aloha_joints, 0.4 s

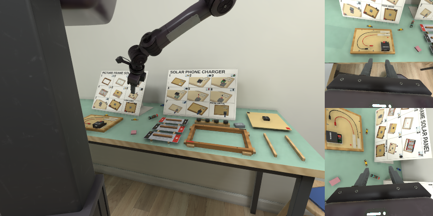R joints 65 56 -109 118 -8 -51 40, 470 -135 206, 65 15 -74, 74 -36 57, 57. L joints -12 62 -53 118 11 -25 -139, 346 161 128, 59 -35 -72, -50 -86 0, 36. Torso joints 944. Base. Camera -383 -195 356, 95 -9 -31, -10 -99 -4
[-0.211, 1.091, -0.926, 2.061, 0.199, -0.441, -2.433, 0.33, 1.127, 0.978, -1.908, 2.067, -0.147, -0.887, 0.693, 0.52, 0.944, 0.000, 0.000, 0.000]

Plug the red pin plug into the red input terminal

[-0.211, 1.091, -0.926, 2.061, 0.198, -0.441, -2.432, 0.33, 1.127, 0.977, -1.907, 2.066, -0.148, -0.887, 0.694, 0.52, 0.944, -0.010, 0.062, -0.224]
